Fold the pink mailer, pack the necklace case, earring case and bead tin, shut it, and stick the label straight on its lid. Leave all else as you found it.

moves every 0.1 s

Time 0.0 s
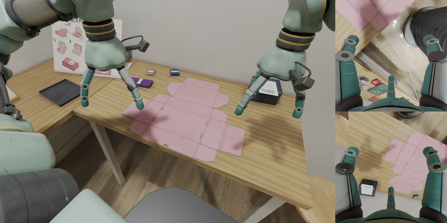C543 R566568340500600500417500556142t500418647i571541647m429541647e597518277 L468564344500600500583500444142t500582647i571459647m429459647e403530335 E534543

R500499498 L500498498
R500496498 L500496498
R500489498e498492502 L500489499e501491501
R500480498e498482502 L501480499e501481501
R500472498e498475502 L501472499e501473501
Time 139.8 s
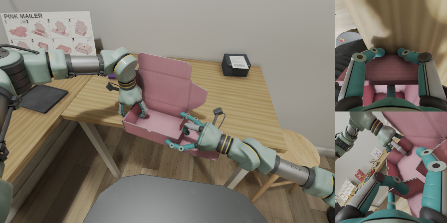C548 R509609339412503547511598514091t500527598i563530649m445533649e619601273 L468627368502600499487501599036t500525647i521487646m476486647e411550329 E508548

hold
Lm501500500
hold
L500496498500500501500t500495500i496503500
L500490497
L500484495501499501500t500495500i496503500
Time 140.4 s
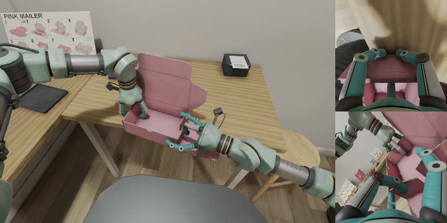C548 R509609339412503547511598514091t500527598i563530649m445533649e619601273 L468626367501600499487501599031t500521647i518489646m475486647e411549329 E508548

L500480495501499501500t500495500i496502500m502501499
L500483495501499501500t500495500i496502500
L500489497t500495500i496502500
L500495498t500495500i496503500
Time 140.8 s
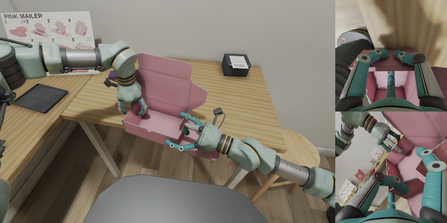C548 R509609339412503547511598514091t500527599i563530649m445533649e619602273 L468621366500600500486500599025t500516647i515492647m476486647e410546329 E508548

Lt500494500i496503500
L501498499t500494500i495503500
Lt500493499i499500500
Lt500492499
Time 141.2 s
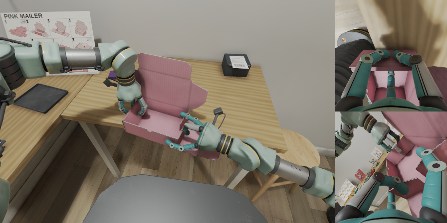C548 R509609339412503547511598514092t500527598i563530649m445533649e619601273 L468621366500600500486500599020t500512648i512494647m476486647e410545329 E508548

Lt500491498
Lt500488493i486508492m513508494
Lt500479486i475514482m525515486
Lt500474481i470517475m532519479
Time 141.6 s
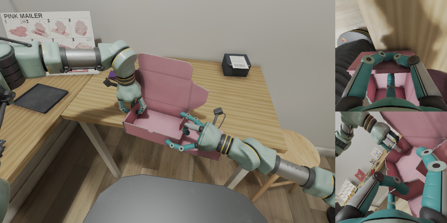C548 R509609339412503547511598514092t500527598i564530649m445533649e620601273 L468621366500600500486500599004t500506645i505497643m485491643e410545329 E508548

Lt500478484i474515478m524514484
Lt500478484m523514484
hold
hold
L502502499
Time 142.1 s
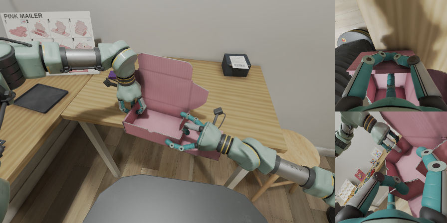C548 R509609339412503547511598514092t500527599i564530649m445533649e620601273 L468621366500600500486500599003t500505645i505497643m486491643e410545329 E508548

L502505499
L502507499
L502507499
L502510499
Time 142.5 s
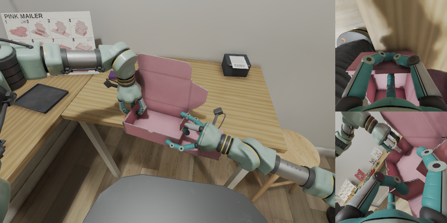C548 R509609340412503547511598514092t500527598i564530648m445533649e620601273 L468622366500600501486499599003t500505645i505497643m486491642e410546329 E508548

L502512499
L502512498
hold
Ri498511496m491502496
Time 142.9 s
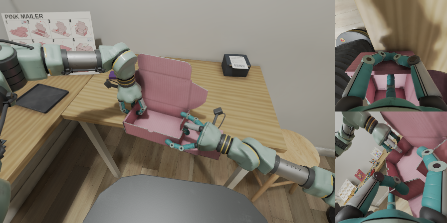C548 R509609340412503547511598514092t500527598i564531648m445534649e619601274 L468622367501600501485499599003t500505644i505497643m486491642e410547330 E508548

Ri499515495m490501495 Lm522514486
Rt500500501i499515495m490502495 L501511498
Ri504517495m498501500
Rt500501502i507519495m503500502
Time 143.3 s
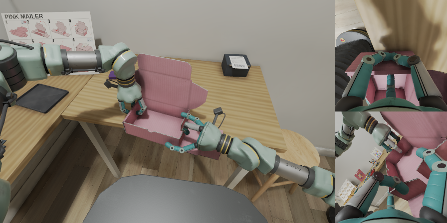C548 R509609340412503548511598514097t500527599i563530645m436535645e619601274 L468622367501600501485499599003t500505644i505497643m486491642e410547330 E508548

Rt500501500i506518496
Rt500500498i503517498
Rt500499497i501515499m502500501
Ri499514499 L502514498
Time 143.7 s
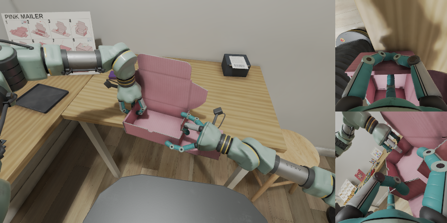C548 R509609340412503548511598514095t500527598i563530647m440535647e619602274 L468622367501600501485499599003t500505644i505497643m486491642e410547330 E508548

Ri500515499 L502516498
L502517498
Ri502516498
Rt500500501i504517497
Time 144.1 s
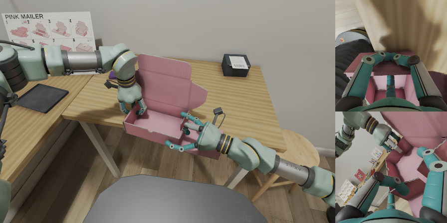C548 R509609340412503548511598514095t500527597i564531648m440535647e619601274 L468623367501600501485499599002t500505644i505497643m487491641e410547330 E508548

Ri505518496
Ri506518495
Rt500501501i505518494 Lt500479486i475515479
Rt500501502i503516495 Lt500488491i483510487m515510492
Ri502516495 Lt500506499i501499499m503503501
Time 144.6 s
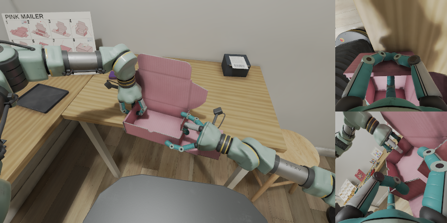C548 R509609340412503547511598514096t500528600i564531647m440535647e619601274 L468624367501600501485499599003t500507644i505498643m486491642e410548330 E508548

Ri503516495 Lt500517502i515491504m493497505
Rt500499498i505517495 Lt500519502i516489504m492496504
Ri509520494 Lt500517502i515489503m492495503
Rt500499498 Lt500506501i507496501m495497502
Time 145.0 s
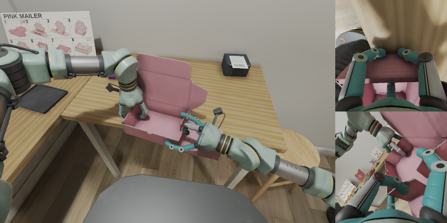C548 R509609339412503547511598514095t500527598i563530646m439535647e619602273 L468627366500600500486500599036t500527646i521487646m477487647e411549329 E508548

Rm502500500 Lt500500501i502499500m497498501
Ri508519495m503500500 L499499500t500498500
Ri507518495m503499499 Lt500498500
Ri506518496m503499499 Lm502501499
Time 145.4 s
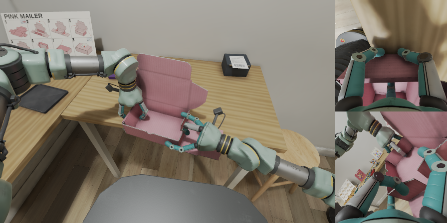C548 R509609339412503547511598514096t500527597i565531646m440535646e619602273 L468627366500600500486500599038t500526647i522487646m474485648e411549329 E508548

hold
Lm504502499
L500498500
Lm504502499
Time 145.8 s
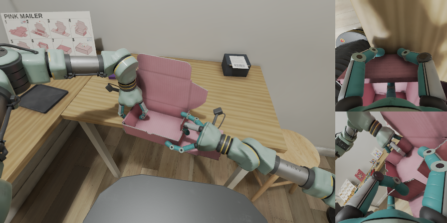C548 R509609339412503547511598514096t500527597i565531647m440535645e619602273 L468626366500600500486500599037t500525647i522487646m476486647e411549329 E508548

Lm504502499
L500498499m505503499
hold
hold
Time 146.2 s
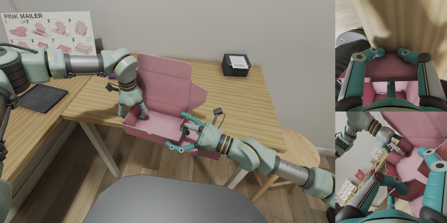C548 R509609339412503547511598514096t500527597i565531647m440535645e619602273 L468626366500600500486500599035t500525647i522487646m478487647e410549329 E508548

L500499500
hold
Lm503502499
hold
Lm503501498
Rt500500501i497507500m504497502
Ri494512500m507496503
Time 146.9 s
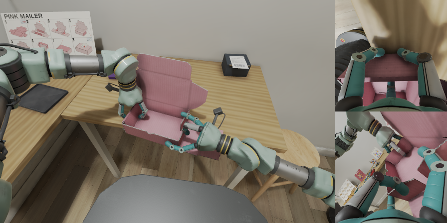C548 R509609339412503547511598514096t500527597i565531647m440534645e619602273 L468626366500600500486500599034t500525647i522487646m479488647e411549329 E508548

Rt500501501i496512499m510495503
Rt500501502i499515498m512495503
Ri503517496m511496502
Ri506518495m510497501 Lm502501500
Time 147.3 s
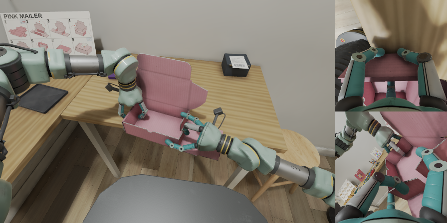C548 R509609339412503547511598514090t500528600i563529647m446531648e619602273 L468626366500600500486500599034t500525647i522487646m479488646e410549329 E508548

hold
Lm501501500
Lm501500500
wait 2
L500493498500499500500t500494500i496502500m501500500
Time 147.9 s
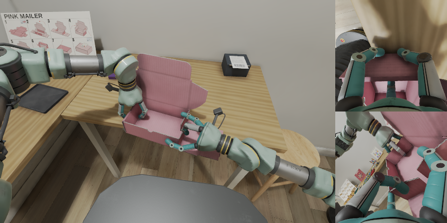C548 R509609339412503547511598514091t500528600i565530646m448531648e619602273 L468626366500600500486500599034t500525647i522487646m479488647e410549329 E508548

L500486498m500499500
L500480497t500494500i496502500
L500479497500499501500t500494500i496503500
L501482497t500494500i496503500
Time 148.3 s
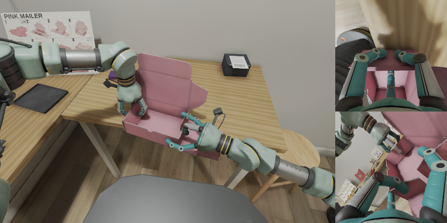C548 R509609339412503547511598514091t500528600i565530646m448531648e619602273 L468620365500600501484499599026t500517647i517490646m477487647e410546329 E508548

L501487498500499500500t500494499i496503500
L501492498t500493499i496502500
Lt500493499i496502500
Lt500493499i495502500
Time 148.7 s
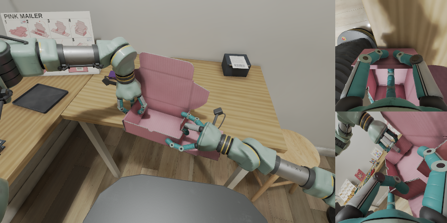C548 R509609339412503547511598514091t500528600i566530646m448530648e619602273 L468618365500600501484499599021t500513648i513493647m477486647e409544328 E508548

L501499499t500492499i495503500
Lt500491498i500500499
Lt500493496i495503497m506504498
Lt500490493i490505494m511508495
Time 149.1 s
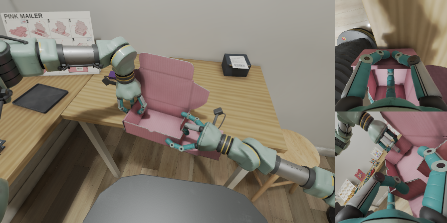C548 R509609339412503547511598514091t500528600i566530646m448530648e620601273 L468618365500600501484499599017t500510649i511494646m477486647e409544328 E508548

Lt500487492i486507492m515510493
Li489505494
hold
Li491505495
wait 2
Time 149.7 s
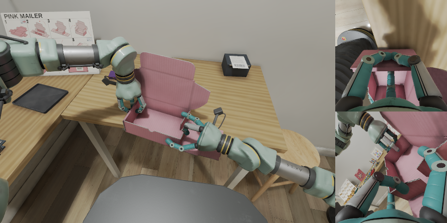C548 R509609339412503547511598514091t500528600i566530646m448530648e620601273 L468618365500600501484499599005t500507646i506497644m485491644e409544328 E508548

L502502499
L502505499
L502507499
L502508499
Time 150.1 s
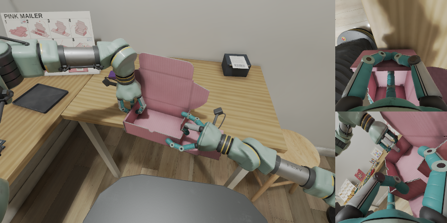C548 R509609339412503547511598514091t500528600i566530646m448530648e620601273 L468619365500600500484500599005t500507646i506497644m485491644e410545328 E508548

L502508499500500500500
L502508498
L502509498
L502511498
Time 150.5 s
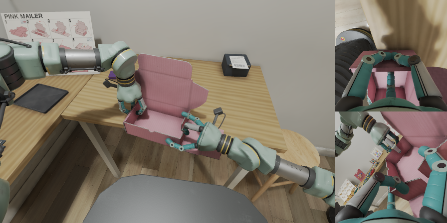C548 R509609339412503547511598514091t500528600i567531646m449530648e620601273 L468621365500600501483499599005t500507646i506497644m486491643e410546329 E508548

L502511498
L502509498
hold
hold
hold
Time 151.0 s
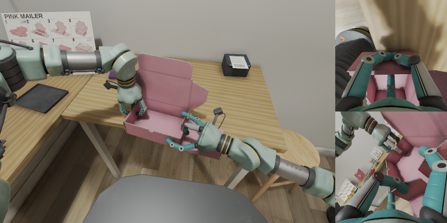C548 R509609340412503547511598514091t500528600i567531646m449530648e620601273 L468622365500600501483499599004t500507645i506497644m486491643e410547329 E508548

L502507498t500492496i493503496m505503498
L502509498t500494497i495502497m503502499
L502509498i496502498m502501500
L502507498t500495498i497501499m501501500
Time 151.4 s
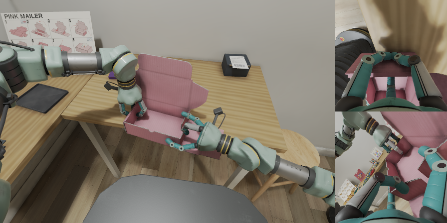C548 R509609339412503547511598514091t500528600i567531646m449530648e620601273 L468624365500600501483499599005t500507645i506497644m485491644e410548329 E508548

Lt500496498
Li498501499m501501500
Lt500496498
Lm501500500
hold
Lt500497499i498501499m501500500
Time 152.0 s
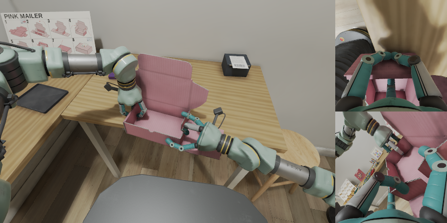C548 R509609339412503547511598514091t500528600i567531646m449530648e620601273 L468624365500600501483499599007t500507646i507496644m484491644e410548329 E508548

L502503498t500501499i502499500m500500501
L502504498t500509501i508495502m498499502
L502505499t500514501i512493503m497498502
L502504499t500514501i511493502
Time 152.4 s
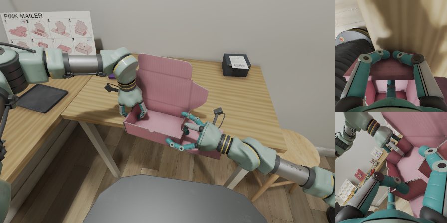C548 R509609339412503547511598514091t500528600i567531646m449530648e619601273 L468625365500600501484499599019t500515646i514493646m481489647e410549329 E508548

L500503500t500510500m498499500
Lt500503500i503498500
L499501500
Lm501500500
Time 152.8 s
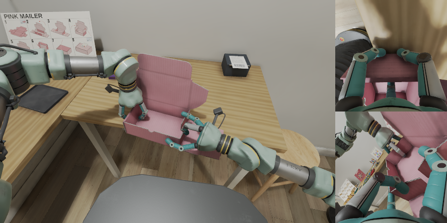C548 R509609339412503547511598514091t500528600i567531646m449530648e619602273 L468626365500600500484500599032t500524647i520489647m479488647e410549329 E508548

Lt500499500
Lm502501500
hold
Lm502501499
Lm502501499
hold
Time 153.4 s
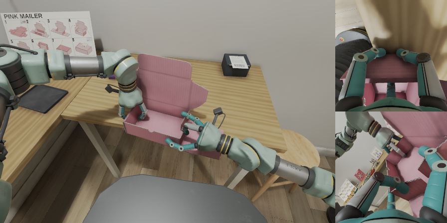C548 R509609339412503547511598514091t500528600i567531646m449530648e619602273 L468627365500600500484500599031t500523647i520489647m479488647e410549329 E508548

Lm502501499
hold
hold
R501505501 Lm503501499
hold
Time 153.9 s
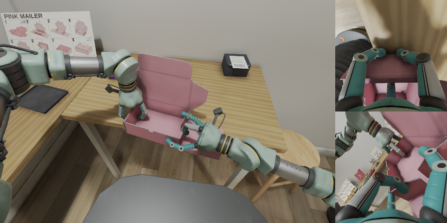C548 R509609339412503547511598514091t500528600i567531646m449530648e619602273 L468627365500600500484500599031t500523647i520489647m480488646e410549329 E508548

R502505501
R502505501 Lm503501500
hold
hold
